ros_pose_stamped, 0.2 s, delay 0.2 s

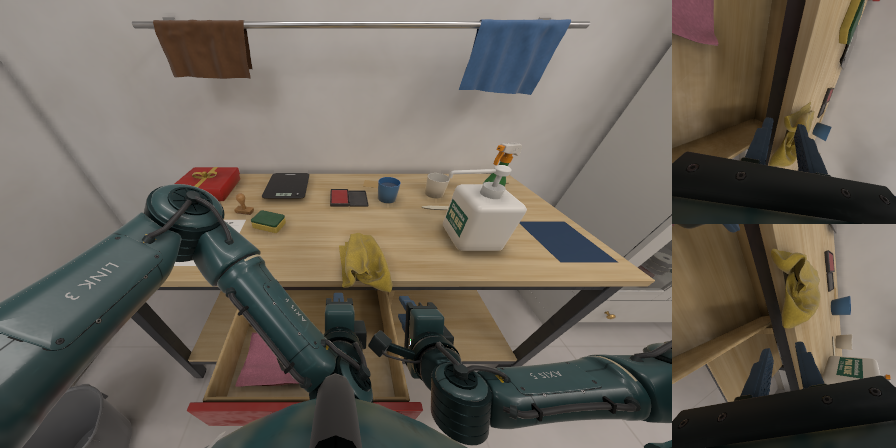R 378 -146 781, 87 1 -49, 49 0 87, 30. L 385 -5 784, 87 1 -50, 50 -1 87, 30. Base. Head 0 38. Camera 116 0 1218, 79 0 -62, 0 -100 0
right_pose: {position: {x: 0.3784, y: -0.1465, z: 0.7813}, orientation: {x: 0.611, y: 0.612, z: 0.359, w: 0.352}}
right_gripper: {position: 0.0304}
left_pose: {position: {x: 0.3848, y: -0.0053, z: 0.7836}, orientation: {x: 0.613, y: 0.611, z: 0.357, w: 0.351}}
left_gripper: {position: 0.0298}
base: {forward: 0.0000, left: 0.0000, turn_left: 0.000}
head: {pan: -0.001, tilt: 0.663}

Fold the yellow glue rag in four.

right_pose: {position: {x: 0.3831, y: -0.1420, z: 0.7776}, orientation: {x: 0.600, y: 0.616, z: 0.370, w: 0.351}}
right_gripper: {position: 0.0536}
left_pose: {position: {x: 0.3904, y: -0.0091, z: 0.7806}, orientation: {x: 0.613, y: 0.602, z: 0.356, w: 0.366}}
left_gripper: {position: 0.0548}
